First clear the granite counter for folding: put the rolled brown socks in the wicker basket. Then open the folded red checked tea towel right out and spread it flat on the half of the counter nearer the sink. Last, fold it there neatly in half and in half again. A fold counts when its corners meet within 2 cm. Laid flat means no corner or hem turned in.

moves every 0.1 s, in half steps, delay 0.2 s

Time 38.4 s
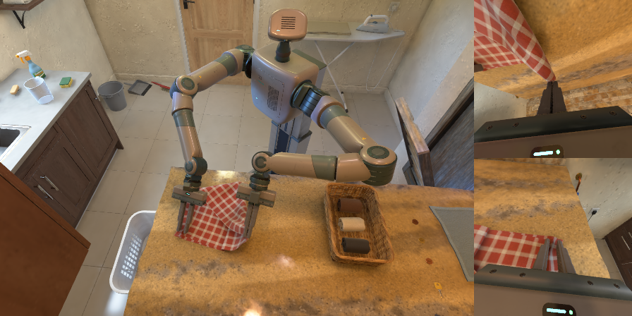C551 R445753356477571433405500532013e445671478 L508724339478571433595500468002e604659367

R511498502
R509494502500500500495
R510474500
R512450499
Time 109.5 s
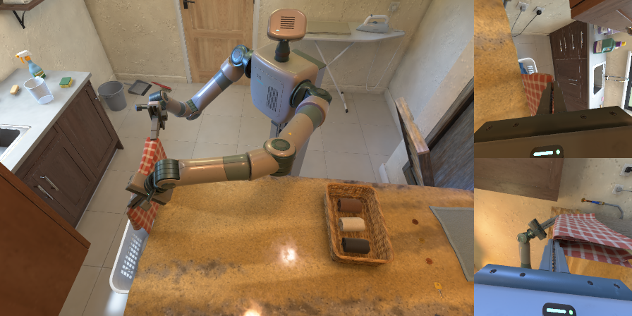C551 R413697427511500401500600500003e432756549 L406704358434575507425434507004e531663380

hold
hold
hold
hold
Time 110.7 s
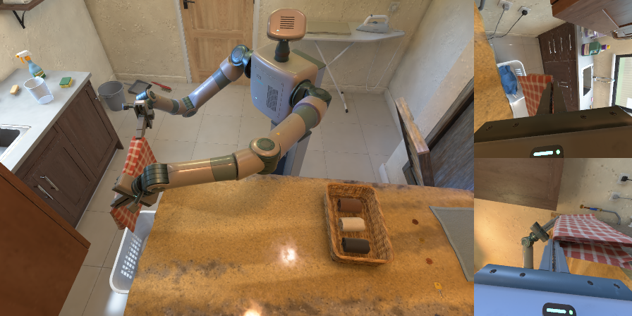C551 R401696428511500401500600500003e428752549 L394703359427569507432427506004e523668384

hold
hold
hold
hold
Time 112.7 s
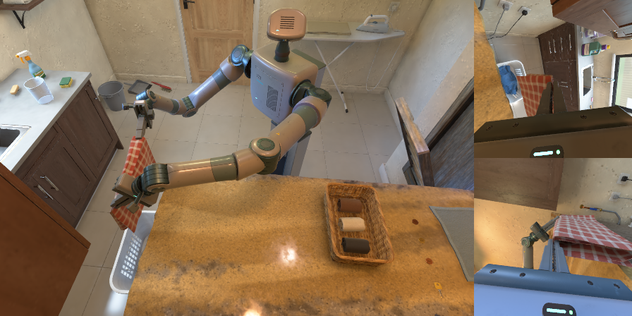C551 R401696428511500401500600500003e428752549 L394703359428569507432427506004e523668384

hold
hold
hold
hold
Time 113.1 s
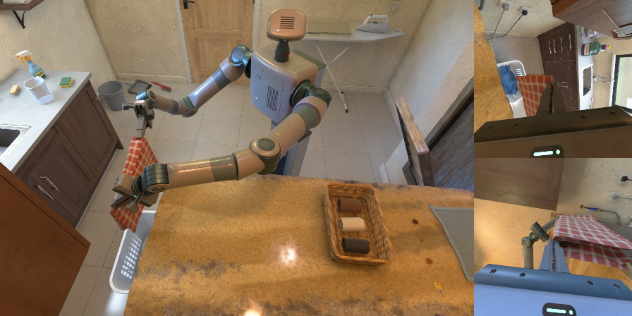C551 R401696428511500401500600500003e428752549 L394704359428569507432427506004e523668384

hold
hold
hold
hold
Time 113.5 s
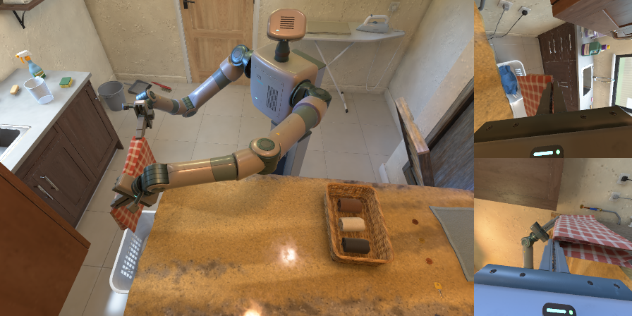C551 R401696428511500401500600500003e428752549 L394704359428569507432427506004e523668384

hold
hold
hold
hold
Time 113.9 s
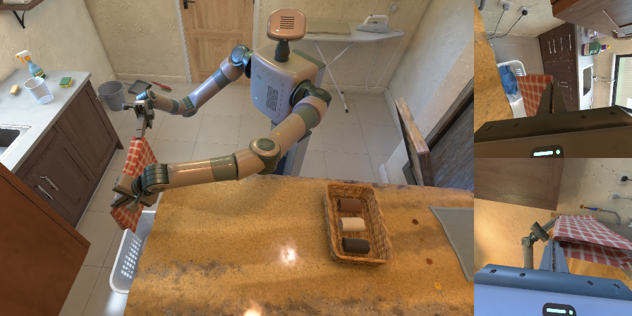C551 R401696428511500401500600500003e428752549 L394703359428569507432427506004e523668384

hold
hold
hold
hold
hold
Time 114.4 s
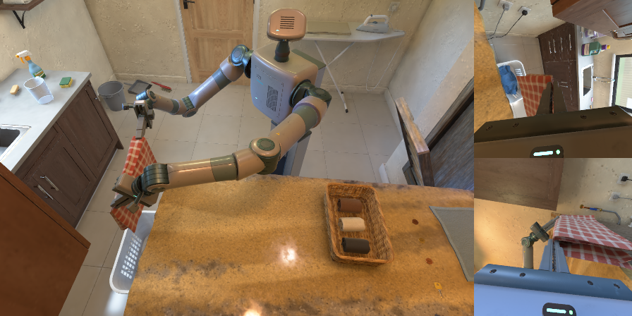C551 R401696428511500401500600500003e428752549 L394703359428569507432427506004e523668384

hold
R511522502 L513522501
R518546500 L521546502
R526566498 L527566500
R530570497 L531570499
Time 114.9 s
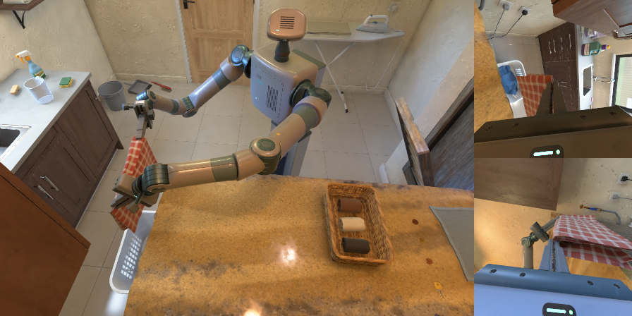C551 R401698428511500401500600500003e428752549 L394705359428569507432427506004e523668384

R538570498502500508500 L538568498
R549568498502500518500 L547566498
R565560496503500532500 L559556497
R577556495503500542500 L569552497e560520464
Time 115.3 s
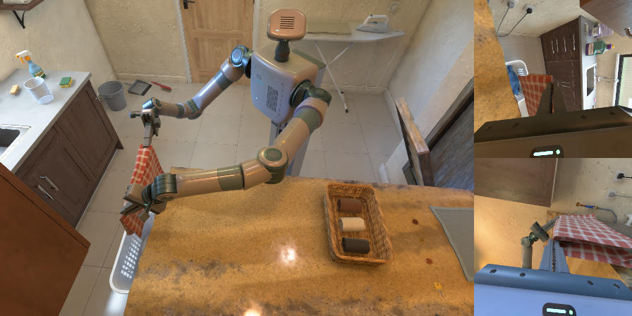C551 R406709428511500401498600500003e434759552 L399717358427568507432427506004e529673379

R585552494504500548500 L577546495500500498500
R587552493505500550500 L579546495
R589550493505498552500 L579544495
R587552495505498552500 L577546495502502498500
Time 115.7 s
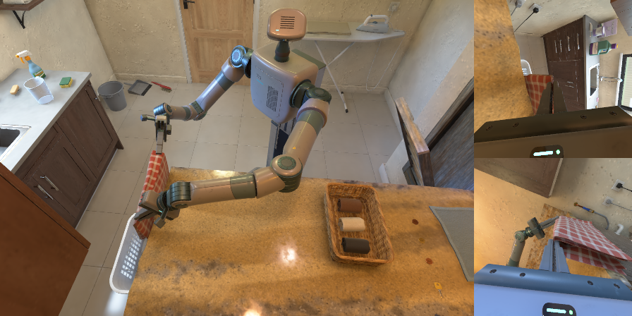C551 R418719426510505401476597502003e440765556 L409725357428569506432427506004e541676373

R587550495505498552500 L577546495
R587550495505500550500 L577546495
R587548493505500550500 L579544495500500498500
R587548493505500550500 L579542495
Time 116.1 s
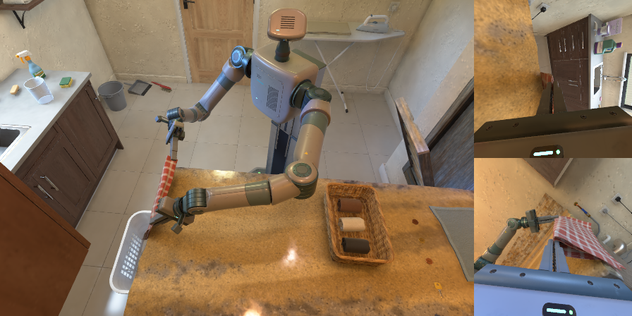C551 R431727425508511401449586505003e445769558 L422733356428569507431428506004e553679368

R587548493505498552500 L579540495499500496500
R587546495505498552500 L579540497
R587544495504498548500 L579538497
R587542495504500546500 L581534496
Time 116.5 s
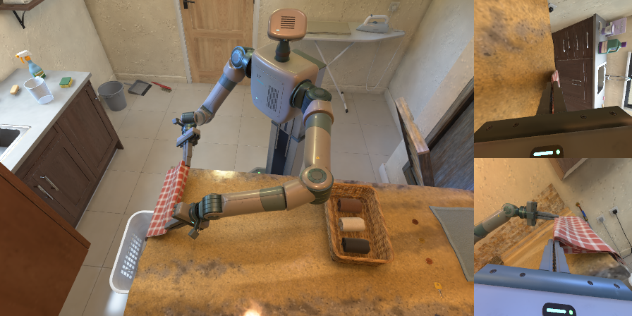C551 R445736423504516401426567508003e451774559 L434740355429570507430429506004e564682365

R589540495504500544500 L583530494
R589538495503500542500 L585526494e571508495
R589536495505500542500 L585524496
R589536495505500540500e602540478 L583522496
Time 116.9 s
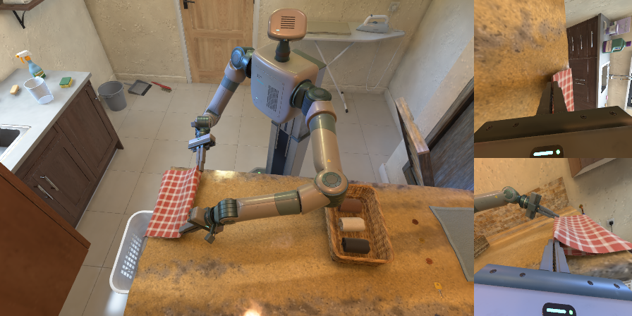C551 R459743422500519402411546509003e460779558 L447746353430571507430429506004e576684363

R585534494505500540500e665554466 L581520496
R583532494502500538500e737556452 L577520495
R561524497502500528500e720538456 L559514497
R537514500e647518470 L535508501
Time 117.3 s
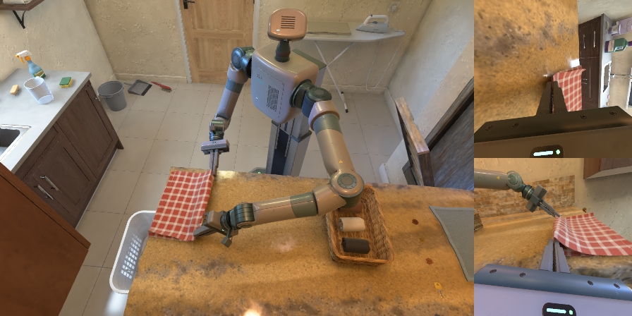C551 R474749421495520402403524510003e476785555 L460750352430571507430429506004e589685363

hold
hold
L497498505
R499500504500500502500
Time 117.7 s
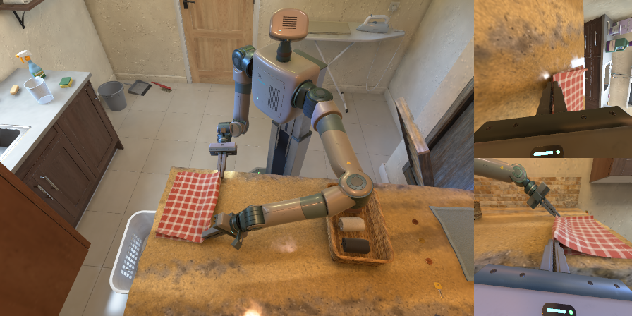C551 R480751420493521402402514510003e504790550 L467752351429570507430429506004e595686363

R503498503
hold
hold
hold
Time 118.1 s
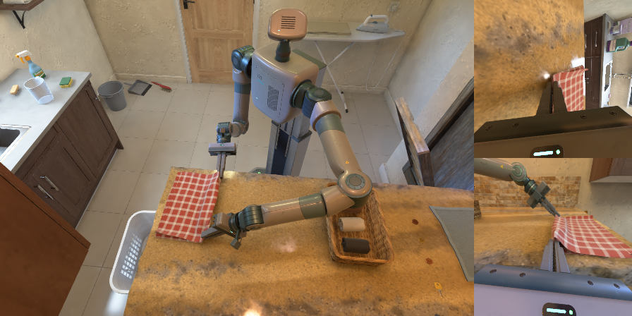C551 R480752420493521402401514510003e504790550 L467752351430571507430429506004e596686363

L497496505
hold
hold
hold
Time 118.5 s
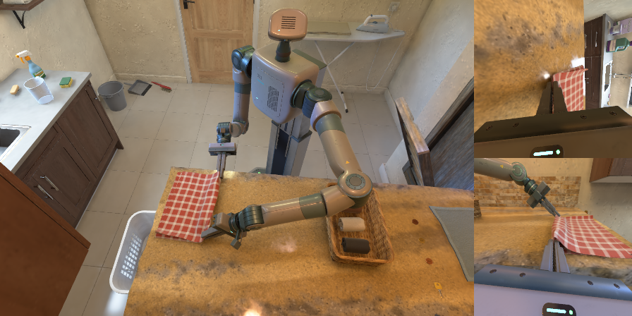C551 R480752420493521402401514510003e504790550 L466752351430571507429429506004e596686363

L505494503498500480518
L509494504497500458523
L513494503493500440500
L517498502494500434503
L523500501493500432500
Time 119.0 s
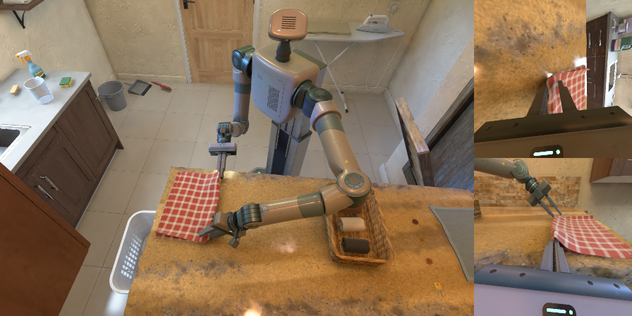C551 R480751420493521402401514510003e504790550 L467752352436576507424435506027e592683363

L529502500493500430500
L534504499491500430500
L539506500492500434500e375462526
L537508500493500450500
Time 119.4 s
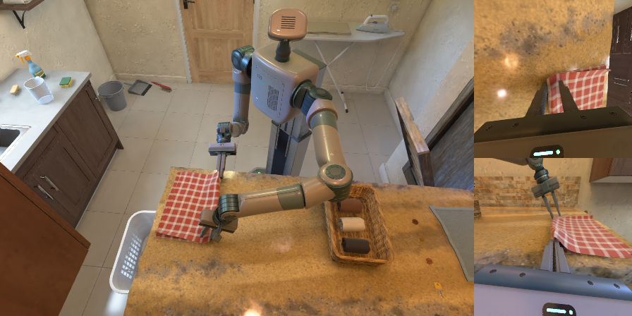C551 R480752420493521402401514510003e504790550 L471753351472596504404472509030e570673364

L531502501495500468500
L523470501
L511434506499500494497
L491404524
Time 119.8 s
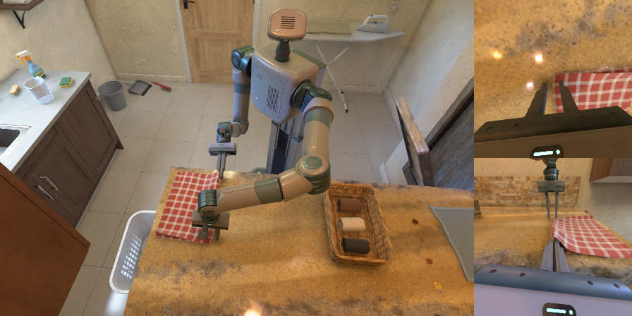C551 R479752420493521402401514510003e504790550 L475754351497600500400497509030e560669367

L472398551500500500493
L451424584e455458520
L436456610500500498494e440466525
L427480627e429474530
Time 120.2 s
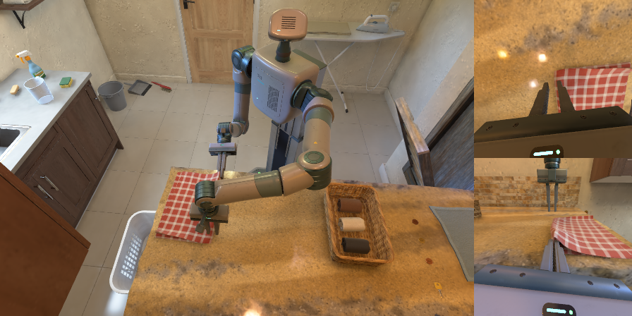C551 R480752420493521402401514510003e504790550 L475742353500600500400500509022e559664368

L427492633500500500495
L427492633
L427492633500500502497
L425492635
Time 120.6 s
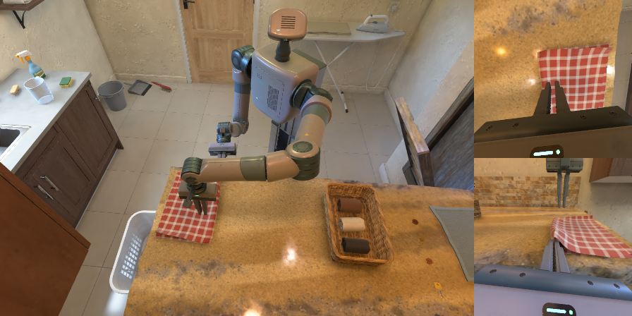C551 R479752420493521402401514510003e504790550 L465737371500600499400501509011e549658372

L425496635502500500494e407490551
L427502635
L431508632
L439524624
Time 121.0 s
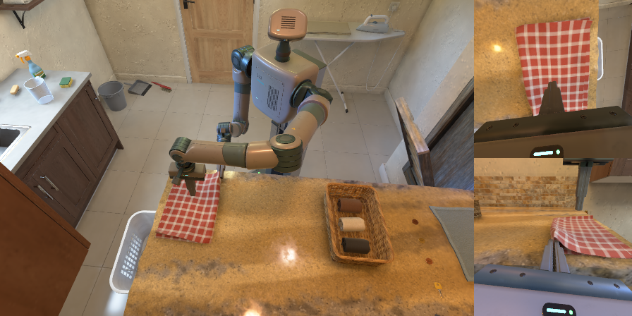C551 R480752420493521402401514510003e505790550 L453736392500600499400500509000e536656379

L450540616
L460556605
L470562595
L480546568
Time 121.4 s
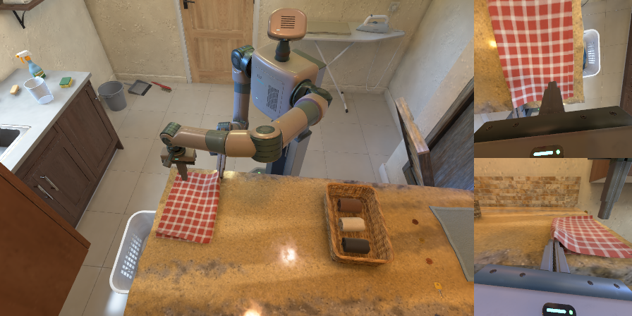C551 R479752420493521402401514510003e505790550 L442739413501600500400501509000e522657388

hold
L497506513
hold
hold
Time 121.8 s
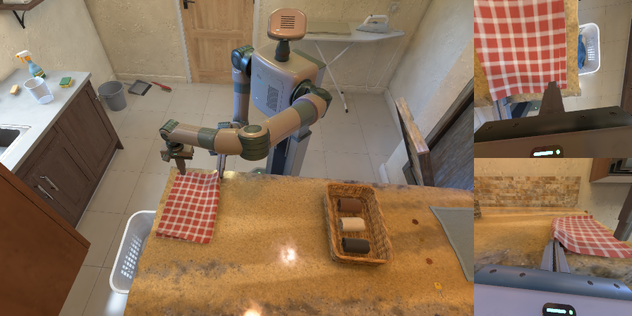C551 R479752420493521402401514510003e505790550 L438747425501600500400501509000e514661393

hold
hold
hold
L502498502
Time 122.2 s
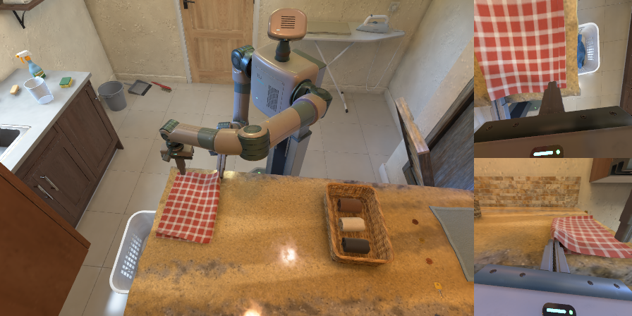C551 R479752420493521402401514510003e505790550 L438748425500600500400500509000e514661393

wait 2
L506520501
L509538502e496518499
L509546502
L505538503
L503522503
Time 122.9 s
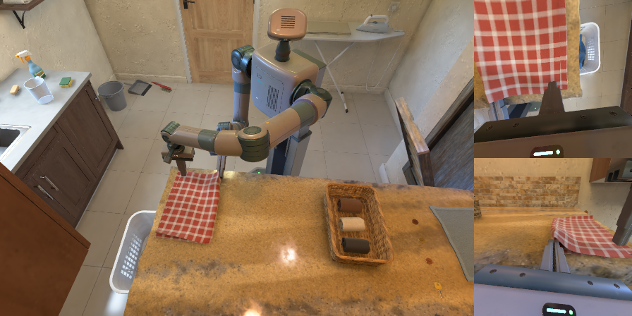C551 R479752420493521402401514510003e504790550 L439751425500600500400500509000e514663392

hold
hold
hold
hold
L496502501
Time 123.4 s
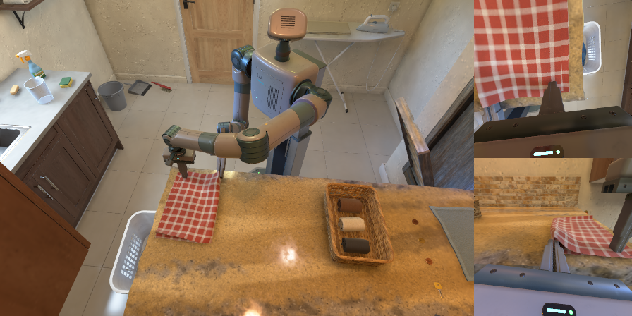C551 R480752420493521402401514510003e504790550 L439755425500600500400500509000e514664392

L490502500
L483502498
L479502496
L479502496
L479502498
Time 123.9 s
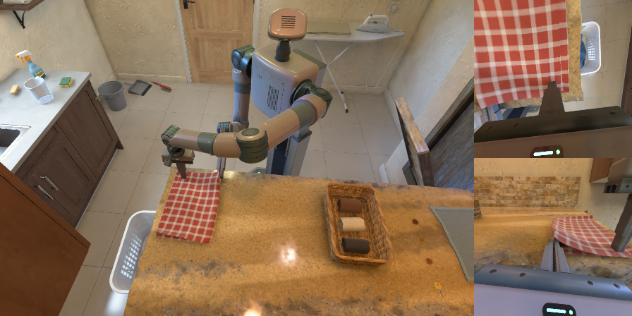C551 R479751420493521402401514510003e504790550 L437755425500600500400500509000e513665393

L485502499
hold
hold
hold
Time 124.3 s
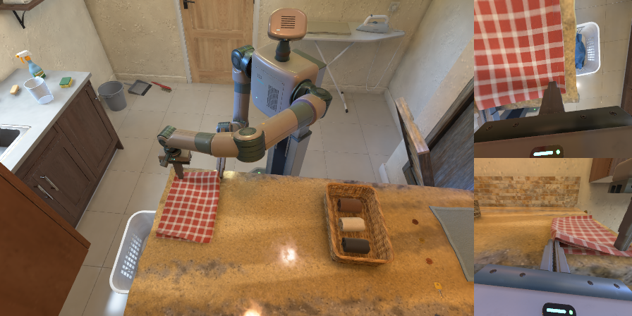C551 R479752420493521402401514510004e504790550 L434755424501600500400501509000e511666395

hold
R504496501497500488500
R506496501497500478500
R506496501497500470500
R508496500497498466500
R508494500497498466500
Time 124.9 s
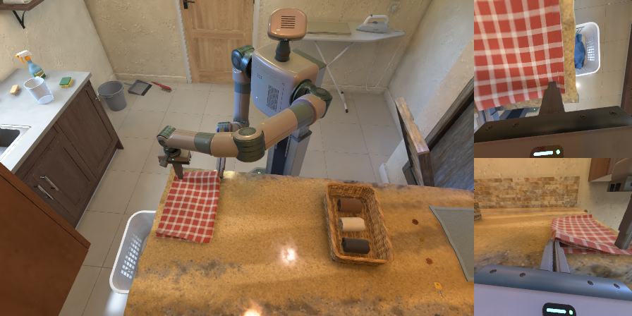C551 R479751420493520402402518510004e506790549 L434755424501600500400501509000e511666395

R508494500496498464500
R508494500496500464500
R508496500497500466500 L500502502
R509496502497500476500
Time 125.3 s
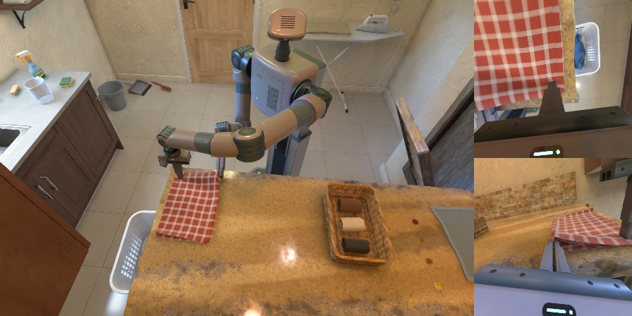C551 R480751420497520402407535510004e508790548 L434755424501600500400501509000e511666395

R507498503499498486500
hold
R504498501
hold
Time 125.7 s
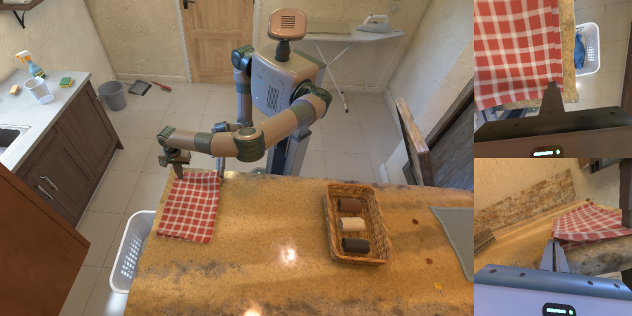C551 R480751420499518402413549510004e511790547 L434755424500600500400500509000e511666395

hold
R504496501500500498510
R505496503
R503496505
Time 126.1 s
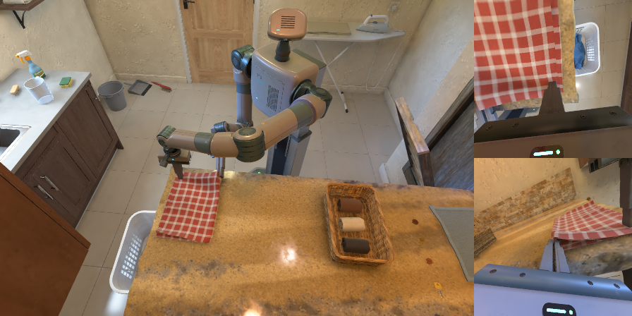C551 R480751420500519402414550509004e511790546 L434755424500600500400500509000e511666395

R500496510
R499494523
R499490535
R498486546
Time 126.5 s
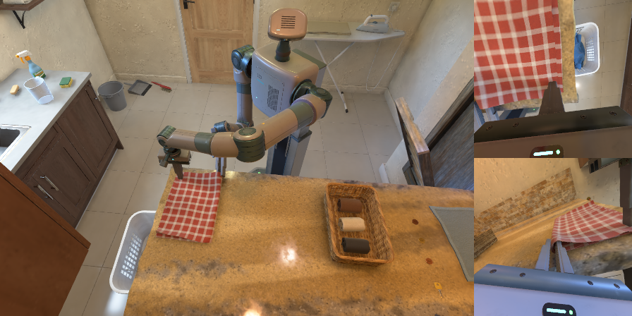C551 R481750421500518402414550509014e512790547 L434755424500600500400500509000e511666395

R494480548504500501500 L502500502
R478466542516498499500 L502486502
R461446535528498498500 L501468496
R445432529538500496500 L500440473
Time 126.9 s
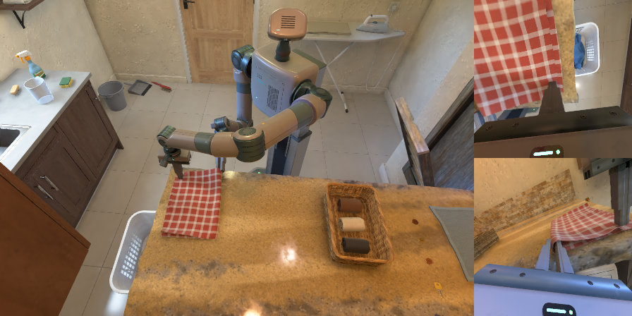C551 R479747428500521402414550510014e509790550 L434755424500600500400500509000e511666395

R442430527540500497500 L502420444498500500510
R458448522532502497500 L502412418498500500507
L502416399496500501512
L503440385488500501500
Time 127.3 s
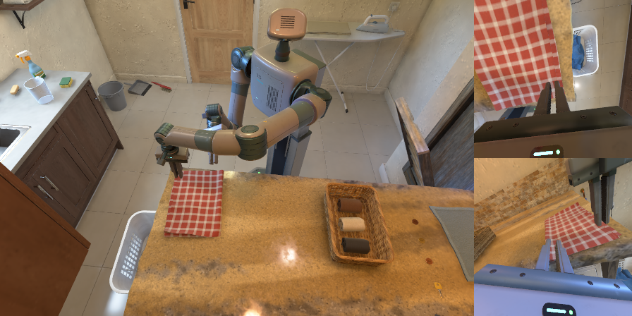C551 R471738432501538407415549519014e494786536 L433746419500600500400500509006e513663394

L503464372478500503531
L501488365472500502500e507492496
L498502359470500503519e503500497
L495506358470500503500e500508498
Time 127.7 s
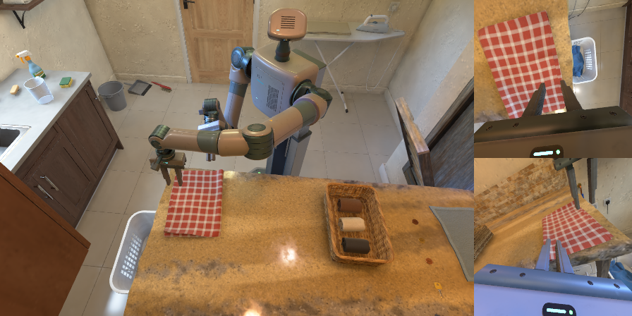C551 R470736433501543410415548522014e486782528 L433737400499600493400500509039e517658391

L497508357470500503518e500512498
L497508357468500503500
L497506367470500504500
L500504406478500503500
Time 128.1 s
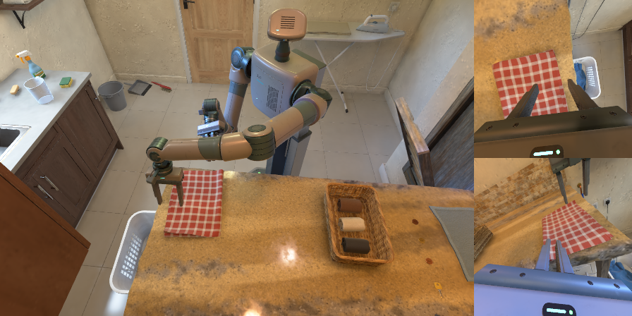C551 R470736433501543410415548522014e486783528 L432738374498597475400500509076e518659390

L501500449
hold
hold
L500498502498500500500
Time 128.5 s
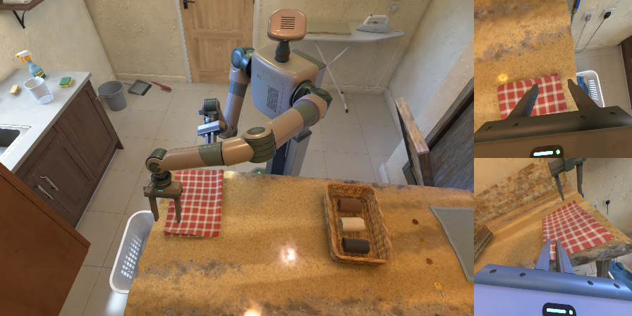C551 R470736433501543410415548522014e486783528 L432739361497594467400500509076e518660390

hold
L510506498506500501495
R500498502 L529520492522500497500
L544532484534500497497
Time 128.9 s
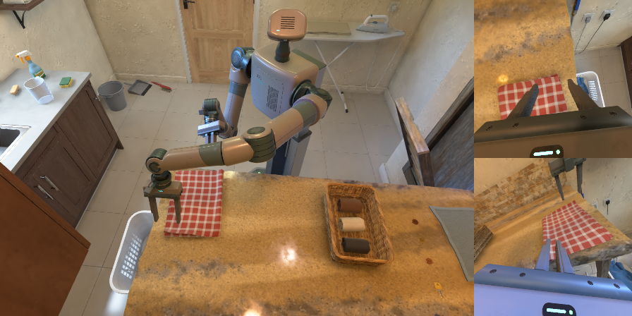C551 R470736433501543410415548522014e486783528 L432739361497594466400500509075e518660390

L551538479540500497500
L542538478534500499500
L526534480
L513530485
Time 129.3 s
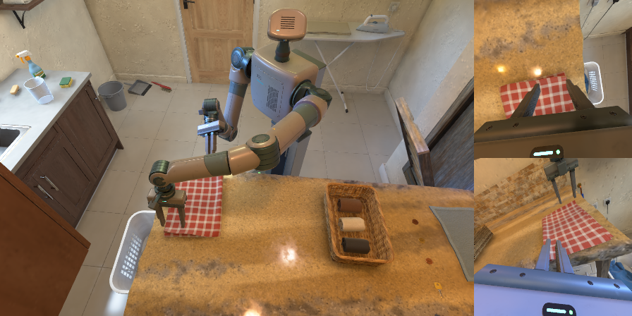C551 R470736433501543410415548522014e486783528 L439745358498599485400500509068e523666384

L503524485
L501522485
L499520486
L501520487
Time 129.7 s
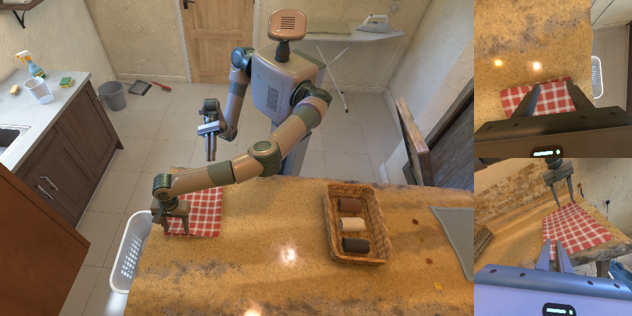C551 R470736433501543410415548522014e486783528 L440749355499599490400499509068e524670383

L499518488
L500518492
L501514496
L500510500
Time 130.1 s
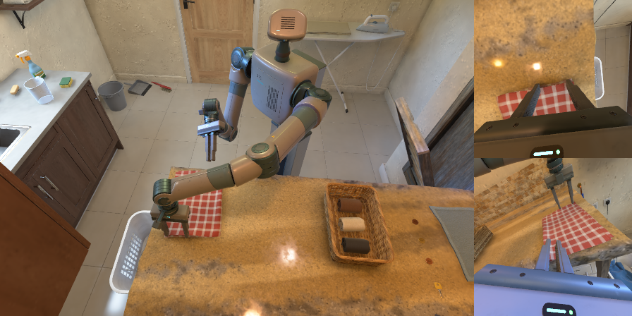C551 R470736433501543410415548522014e486783528 L440753352499599490400500509068e522673384

hold
hold
L502500502
hold
hold
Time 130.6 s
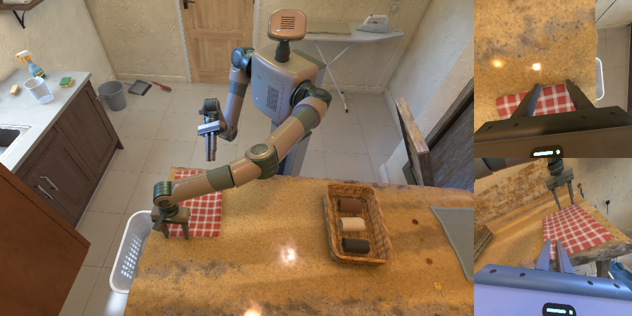C551 R470736433501543410415548522014e486783528 L440755352498599489400499509068e522674384

L502488502
L503472503500500498500
L502442508
L503412514
L508390525
L512380536
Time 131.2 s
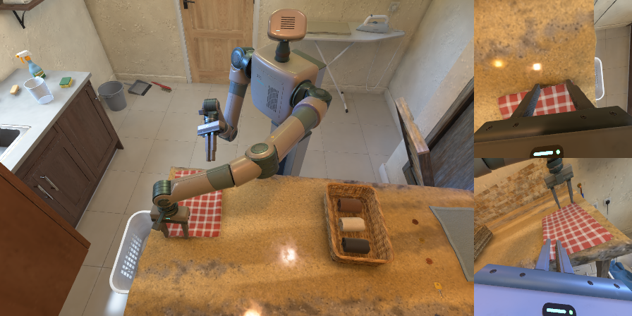C551 R470736433501543410415548522014e486783528 L440752352499599489400500509068e522673384

L519382549
L523386558e525424503
L524388562
L524394560
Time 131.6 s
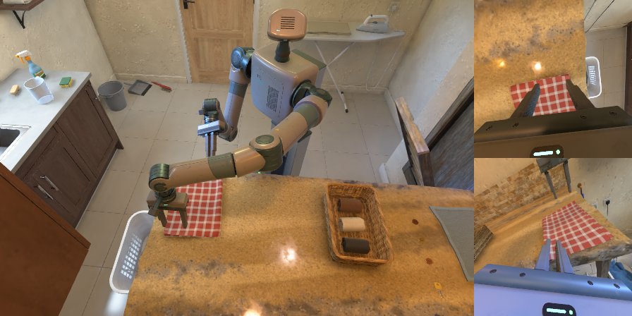C551 R470736433501543410415548522014e486783528 L441734356499599489400500509068e525662384

L518422545
hold
hold
L501496506
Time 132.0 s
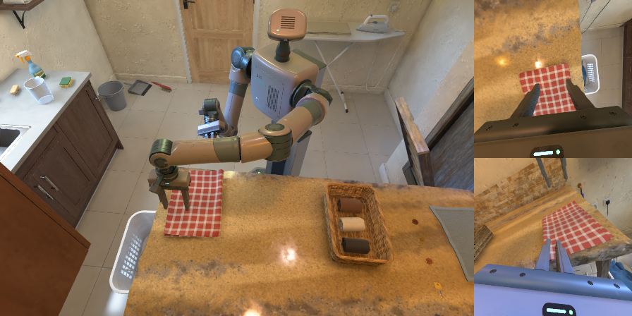C551 R470736433501543410415548522014e486783528 L445717365499599489400500509068e530650384

L501498504
hold
L497504507502484502505
L486518509505458505500
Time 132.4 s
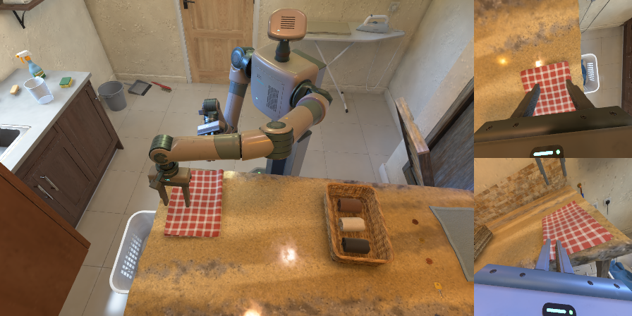C551 R470736433501543410415548522014e486783528 L445716366499599489400500509068e531649384

L475532509508432508510
L468540511508416510500
L466542512508410510505
L464542514508410510500
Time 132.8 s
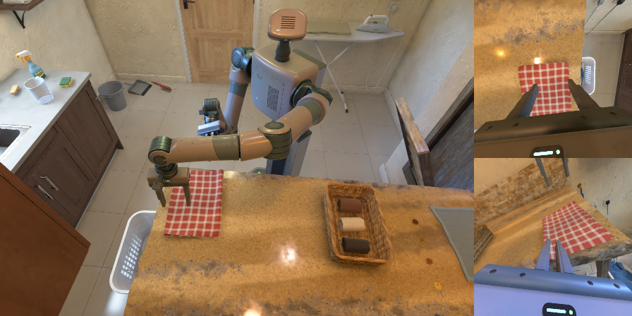C551 R470736433501543410415548522014e486783528 L443718367499600492400498491078e529651385

L466542514510410510505
L466542514510410510500
L466540512511410512505
L466542512509410512500e474524510
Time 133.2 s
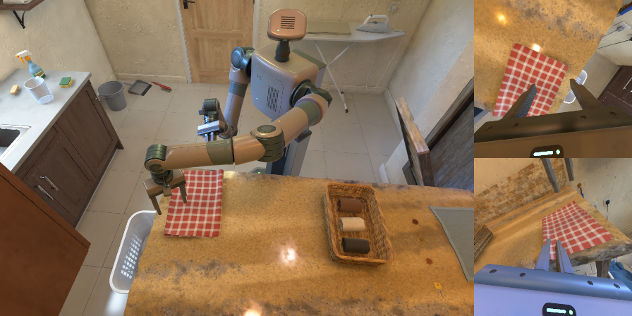C551 R470736433501543410415548522014e486783528 L438725368497600496417495444088e524655387

L465540510509410512505e475524509
L466540512508410510500e476522513
L468542511510412510505e476522513
L470546511508416510500e475526509
